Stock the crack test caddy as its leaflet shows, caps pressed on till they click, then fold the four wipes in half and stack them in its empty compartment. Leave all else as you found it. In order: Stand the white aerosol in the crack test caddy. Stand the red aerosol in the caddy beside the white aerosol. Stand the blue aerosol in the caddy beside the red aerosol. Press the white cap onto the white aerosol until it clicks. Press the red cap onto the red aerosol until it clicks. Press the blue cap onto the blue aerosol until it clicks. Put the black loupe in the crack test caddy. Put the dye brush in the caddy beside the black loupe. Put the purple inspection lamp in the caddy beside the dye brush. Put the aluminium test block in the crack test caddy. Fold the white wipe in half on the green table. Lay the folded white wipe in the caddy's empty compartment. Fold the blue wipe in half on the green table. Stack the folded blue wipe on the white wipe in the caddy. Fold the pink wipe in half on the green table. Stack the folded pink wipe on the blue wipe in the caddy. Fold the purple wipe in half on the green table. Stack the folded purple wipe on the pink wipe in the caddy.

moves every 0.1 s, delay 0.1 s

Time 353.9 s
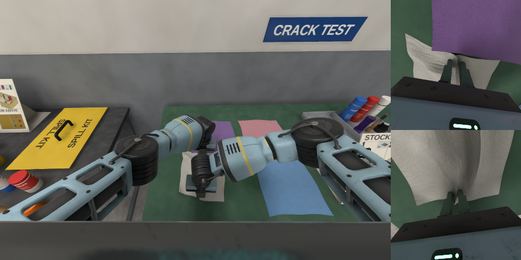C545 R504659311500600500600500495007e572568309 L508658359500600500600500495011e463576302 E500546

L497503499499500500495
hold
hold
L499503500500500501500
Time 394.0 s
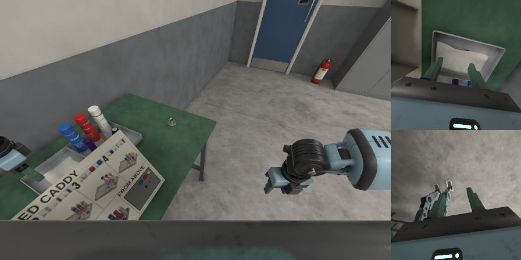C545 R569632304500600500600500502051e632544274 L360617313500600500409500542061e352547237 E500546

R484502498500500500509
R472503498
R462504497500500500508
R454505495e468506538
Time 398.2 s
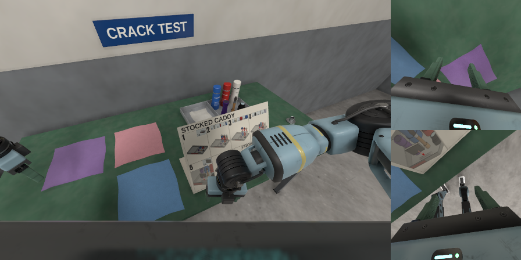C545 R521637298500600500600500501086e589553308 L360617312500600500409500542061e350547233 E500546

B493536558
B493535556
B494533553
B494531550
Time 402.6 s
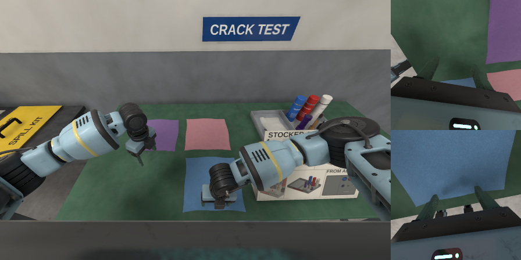C545 R518655300500600500600500501086e587565307 L451629340500600499544501590077e391580292 E500546

L536504511500518499500
L536505511501518499500
L536505511501518500503
L536505511500519500500
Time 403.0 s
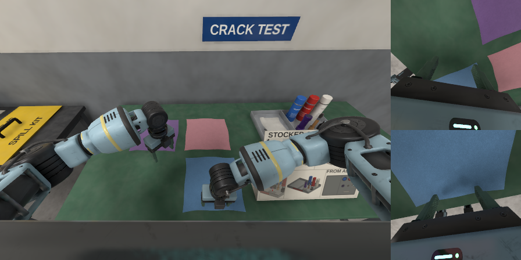C545 R518655300500600500600500501086e587565307 L465631344500600499564501577080e405580299 E500546

L536504511500518500500
L536506510500518500500
L535508510500518500500
L534510508500517499500
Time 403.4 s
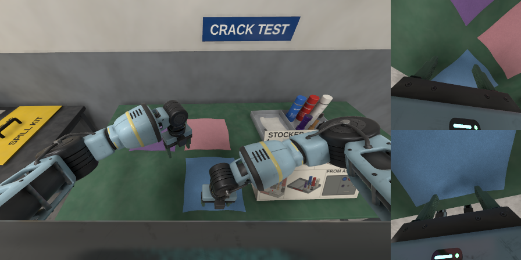C545 R518655300500600500600500501086e587565307 L483633349499600500585501553083e420579304 E500546

L533512506500516499503
L533516505501515500500
L533519504501514500500
L533522502500513500500
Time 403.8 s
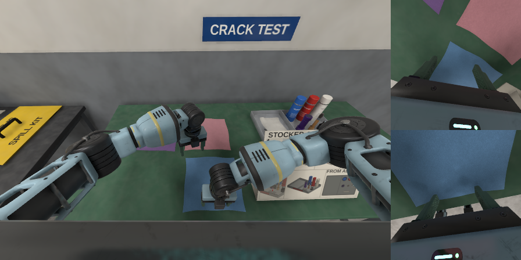C545 R518655300500600500600500501086e587565307 L497639352500600500595500531086e436579306 E500546

L532524501500513500500
L531524500500513500500
L528522500500512500500
L522517500501509499500
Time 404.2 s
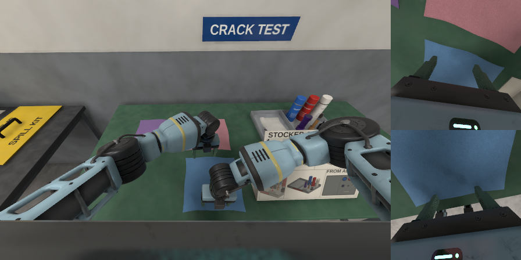C545 R518655300500600500600500501086e587565307 L511649353499600499599501511086e454579303 E500546

L515512501501506499500
L506506501
hold
hold
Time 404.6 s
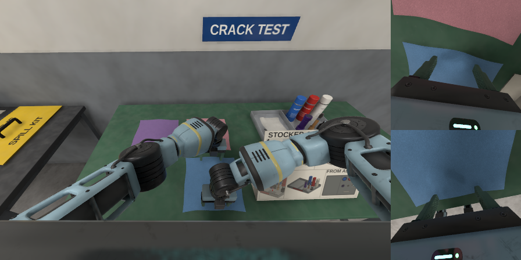C545 R518655300500600500600500501086e587565307 L518654353500600500600500501086e467579299 E500546

L500500500
hold
hold
L501500500
hold
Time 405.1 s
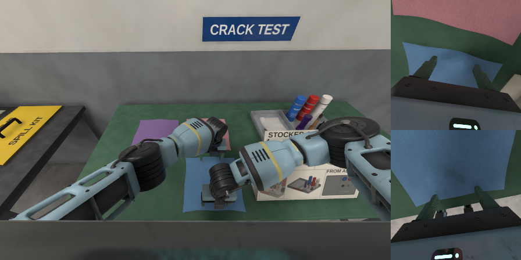C545 R518655300500600500600500501086e587565307 L518654353500600500600500501086e466579299 E500546

hold
hold
R499500500 L499500500 B500499500
R496500499 L496500499 B501497499
R493500497 L493500497 B503494499
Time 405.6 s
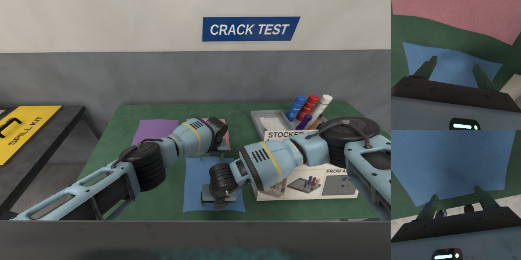C545 R518655300500600500600500501086e587565307 L518654353500600500600500501086e466579299 E500546

R490500496500499500500 L490501496 B505491498
R489500496 L488501496 B505489498
R488501495 L487501495e477504506 B506488497
R487500494 L486500494500499500500e477503506 B506488497
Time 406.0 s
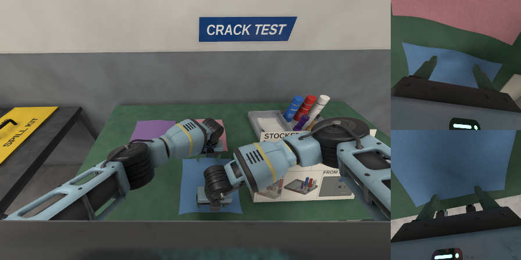C545 R513655298500600500600500501086e582566307 L514654351500600500600500501086e457581301 E500546

R488500495 L487499495e480503504 B505489497
R490500496500499500500 L489500496e485503502 B504491498
R493500496 L492500497e490502501 B503493499
R496500498 L495500498e494502501
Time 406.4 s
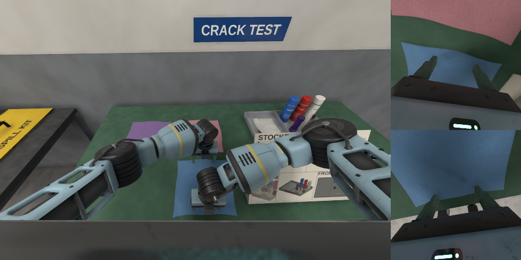C545 R509655296500600500600500502086e578568308 L508654349500600500600500502086e448583303 E500546

R498500500
hold
hold
hold
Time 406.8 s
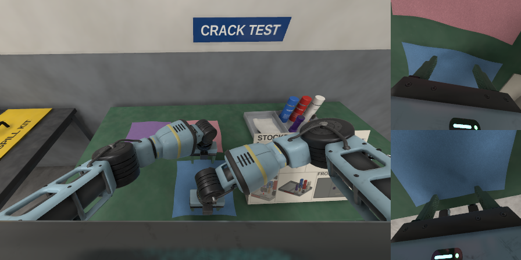C545 R508655296500600500600500502086e577568309 L508654349500600500600500502086e448583303 E500546

hold
R499504502 L499504500
R497507504 L497507500
R497509503 L497509499
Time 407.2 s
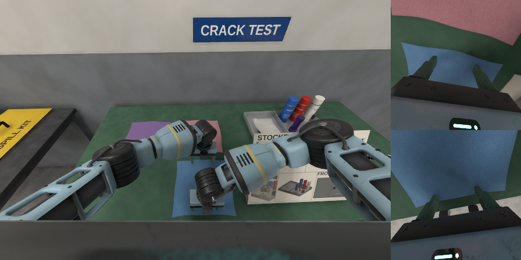C545 R508656297500600500600500502086e577568309 L507655349500600500600500502086e447583303 E500546

R498508503 L498508500
R499507501 L499507500
R499506500 L500505499
L500503499
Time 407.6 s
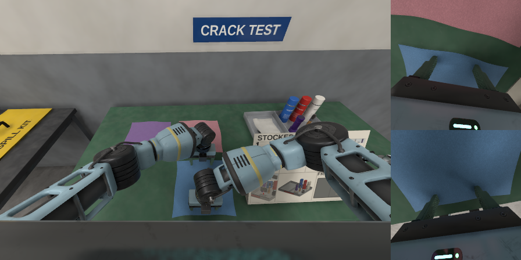C545 R507659298500600500600500502086e576570308 L507658349500600500600500502085e448585302 E500546

R500502500500500500497
R500502500500500501490
hold
R500502500500500500508
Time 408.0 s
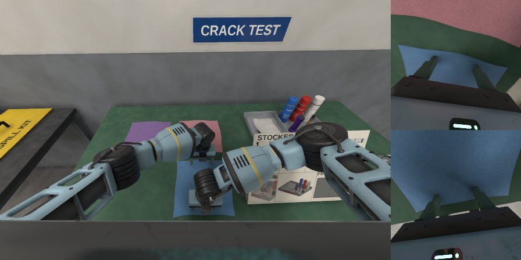C545 R507659298500600500600500502076e576571308 L507658349501600501600499502085e447585302 E500546

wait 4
L500502499
hold
hold
R501502501500500500497 L500502499499500501497
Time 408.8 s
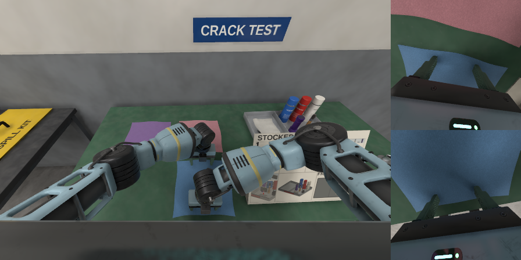C545 R507659298500600500600500503084e575571308 L507658349501600501600499502085e447585302 E500546

hold
R501502500500500501497 L499502500500500501497
hold
R500502500500500500497 L499502500499500501497
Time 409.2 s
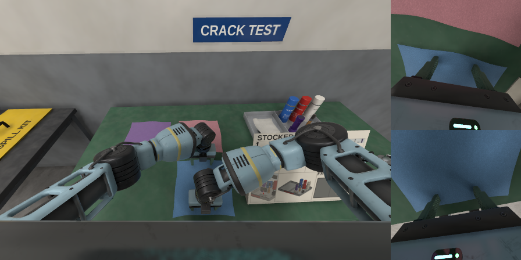C545 R507659298500600500600500503079e576571308 L507658349501600500600499502080e448585302 E500546

hold
R499502500500500501497 L498502500500500501497
hold
R500502500500500500497 L498502499500500501497
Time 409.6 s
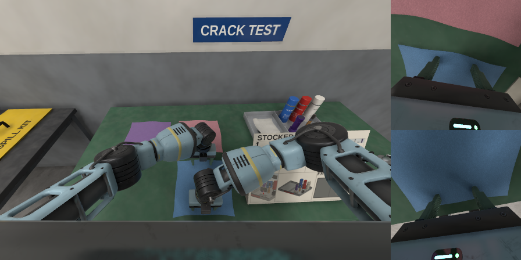C545 R507659298500600500600500503075e576571308 L507658349501600500600499502075e448585302 E500546

hold
R499502500500500501497 L497502500499499501497
hold
R500502500500500500497 L498502500500500501497
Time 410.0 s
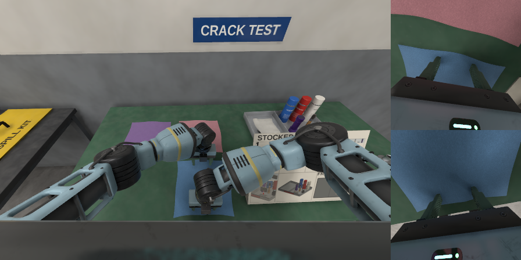C545 R507659298500600500600500503071e576571308 L507658349501600500600499502070e448585302 E500546

hold
R499502500500500500497 L498502500500500501497
hold
R500502500500500501497 L498502500500500501497
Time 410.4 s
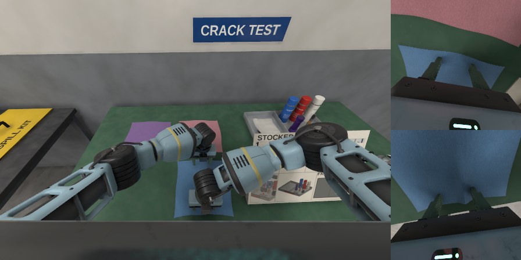C545 R507659298500600500600500503067e575571308 L507658349501600500600499502065e448585302 E500546

hold
R500502500500500500497 L498502500499499501497
hold
R500502500500500500497 L497502500500500501497
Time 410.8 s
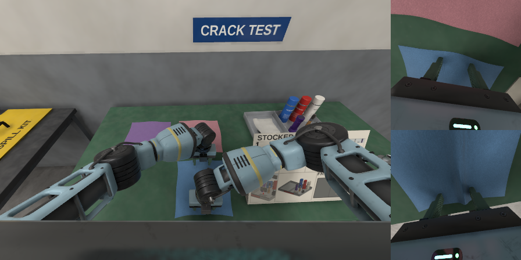C545 R507659298500600500600500503062e575571308 L507658349501600501600499502061e448585302 E500546

hold
R500502500500500500497 L498502500500500501497
hold
R500502500500500501497 L498502500499500501497
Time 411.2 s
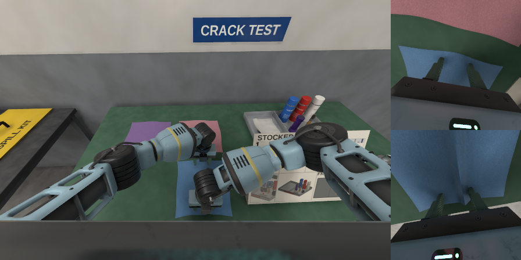C545 R507659298500600500600500503058e575571308 L507658349501600500600499502056e448585302 E500546

hold
R500502500500501500497 L498502500500499501497
hold
R499502500500500500497 L497502500500500501497
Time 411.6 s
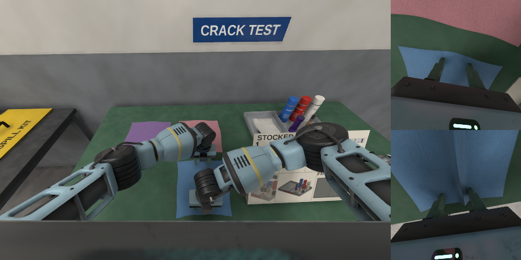C545 R507659298500600500600500502053e576571308 L507658349501600500600499502051e448585302 E500546

hold
R500502500500500500497 L497502500500500501497
hold
R500502500500500500497 L498502500499500501497
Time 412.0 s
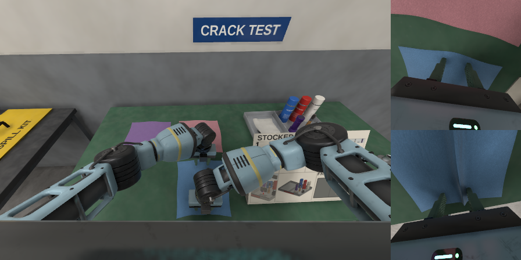C545 R507659298500600500600500502049e575571308 L507658349501600500600499502046e448585302 E500546

hold
R500502500500500500497 L498502500500499501497
hold
R500502500500500500497 L498502500500500500497
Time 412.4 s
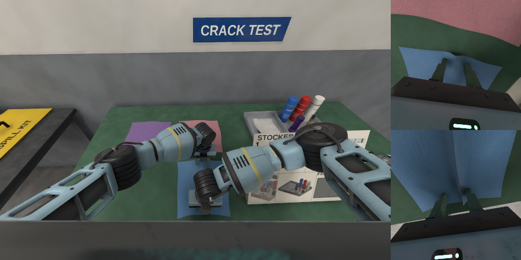C545 R507659298500600500600500502045e575571308 L507658349500600500600500502041e448585302 E500546

hold
R500502500500500500497 L498502500500500501497
hold
R501502500499500500497 L498502500499500501497
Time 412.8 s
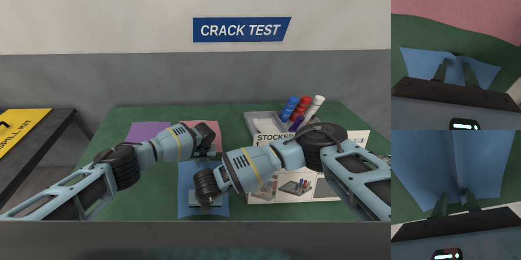C545 R507659298500600500600500502041e575571308 L507658349501600500600499502036e448585302 E500546

hold
R500502500500500500497 L498502500500499501497
hold
R500502500500500500497 L498502500500500501497
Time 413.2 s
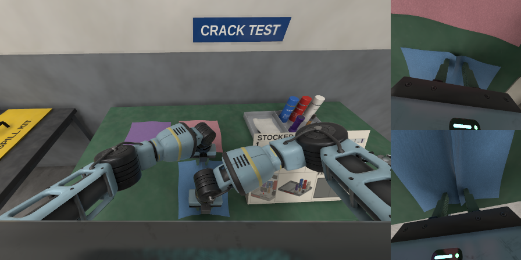C545 R507659298500600500600500503037e575571308 L507658349500600500600500502031e448585302 E500546

hold
R500502500500500500497 L498502500500500500497
hold
R500502500500500500497 L498502500499500501497
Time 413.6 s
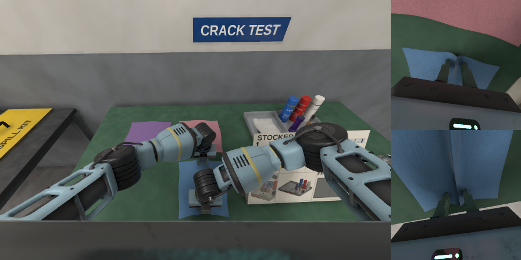C545 R507659298500600500600500503033e575571308 L507658349501600500600499502027e448585302 E500546

hold
R501502500500500500497 L498502500500500501497
hold
R500502500500500500497 L498502500500499500497
